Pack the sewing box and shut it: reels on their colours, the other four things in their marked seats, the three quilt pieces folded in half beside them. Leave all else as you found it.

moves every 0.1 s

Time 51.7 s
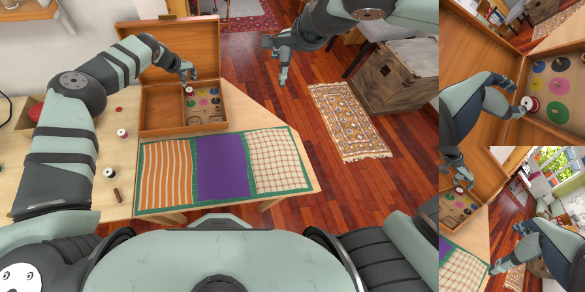C562 R541574345500600500499500600080t513490603i518589604m503590605r489590602e590514275 L472631395500600500451500413037t512486604i520436606m506435606r492466556e437565311 E500562

L483494488500495500500t500505500i500494499m500495499
L472490482500492500500t500506500i500494500m500494500
L466489477500490500500
L461488474500489500500
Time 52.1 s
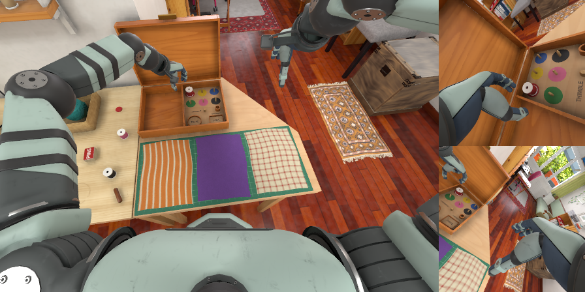C562 R541574344500600500499500600080t513490603i518589604m503590605r489590602e591514275 L462627389500600500461500408048t512491604i520430605m506430605r492466556e423560306 E500562

L460488472500489500500
L460489472500489500500e462497476
L460492472499489500500
L461494472499488500500
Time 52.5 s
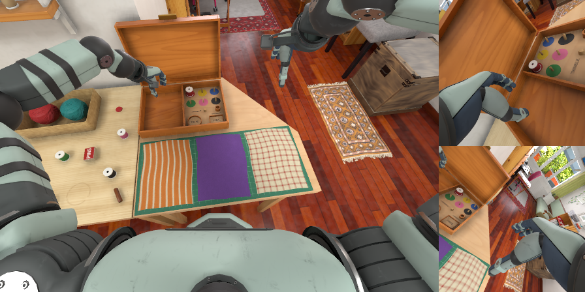C562 R541574345500600500499500600080t513490603i518589604m503590605r489590602e591514276 L444623377500600500477500403049t512492604i520430605m506429606r492466556e405558295 E500562

L462495472500487500500
L462497472500486500500
L461498471500485500500
L461499470499486500500
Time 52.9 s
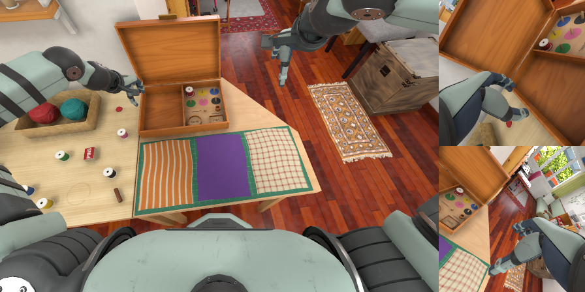C562 R541574345500600500499500600080t513490603i518589604m503590605r489590602e591514276 L427622365501600501498501400050t512492604i520430605m506429606r492466556e394558282 E500562

L461499469499486500500
L461500469500486501500
L461500470500487501500
L462500470500487500500
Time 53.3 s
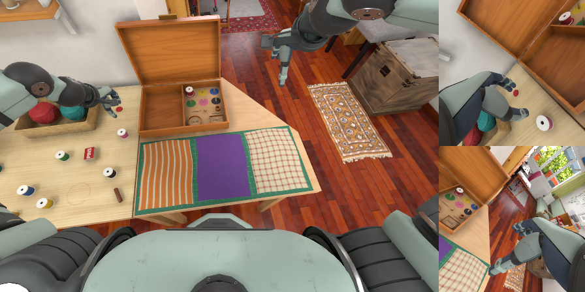C562 R541574345500600500499500600080t513490603i518589604m503590605r489590602e591514276 L410622352500600501518500402050t512492604i520430605m506429606r492466556e385560268 E500562

L462500469500486500500
L463500468499486500500
L464500467499485501500
L465500465500484501500
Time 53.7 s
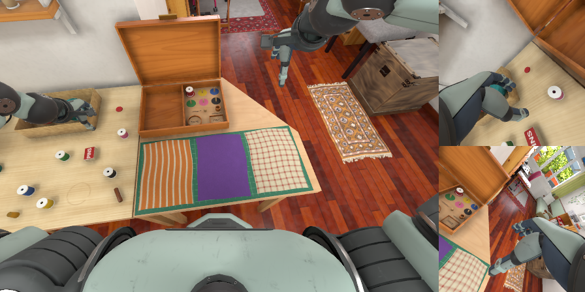C562 R541574345500600500499500600080t513490603i518589604m503590605r489590602e591514276 L394623338500600500539500408050t512492604i520430605m506429606r492466556e380565254 E500562

L467500463500484500500
L470501462500486500500
L472501461500489501500
L474502458500490501500e502519465
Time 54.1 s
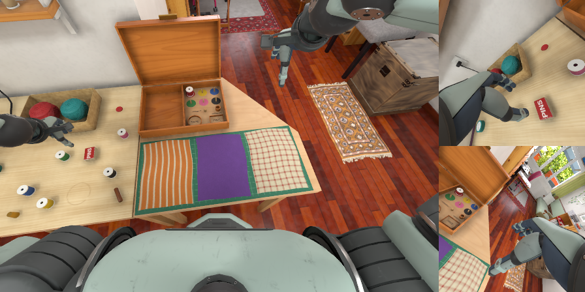C562 R541574345500600500499500600080t513490603i518589604m503590605r489590602e591514276 L380624322500600501557500418050t512492604i520430605m506429606r492466556e378574238 E500562

L477503456499491500500e503514462
L481503454499491500500e505507459
L484503454500491500500e508502457
L486503453500491500500e511496455
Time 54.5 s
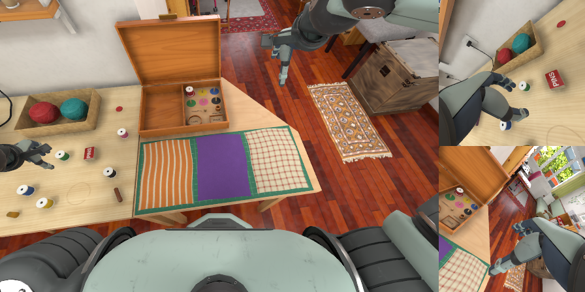C562 R541574345500600500499500600080t513490603i518589604m503590605r489590602e591514276 L371625302500600501568500427050t512492604i520430605m506429606r492466556e381578220 E500562

L488504452500491500500e515491455
L489504452500490500500e518484456
L489505454500490500500e519480458
L491511464500493500500e517488467
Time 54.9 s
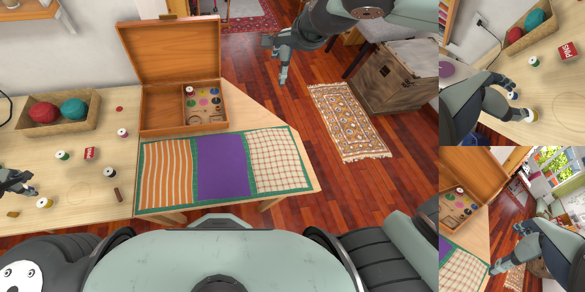C562 R541574345500600500499500600080t513490603i518589604m503590605r489590602e591514277 L366627282500600500578500437050t512492604i520430605m506429606r492466556e389572201 E500562

L495518476500496500500
L498520488
L500518496
L500510499
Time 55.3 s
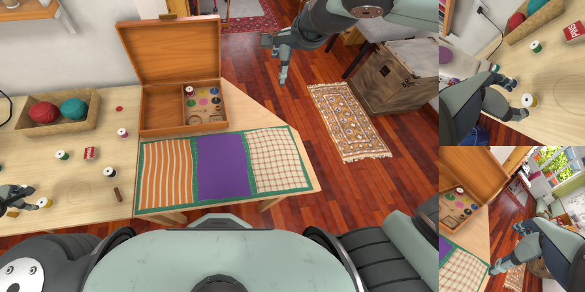C562 R541574345500600500499500600080t513490603i518589604m503590605r489590602e591514277 L364635276500600500580500440050t512492604i520430605m506429606r492466556e393573195 E500562

hold
hold
hold
hold
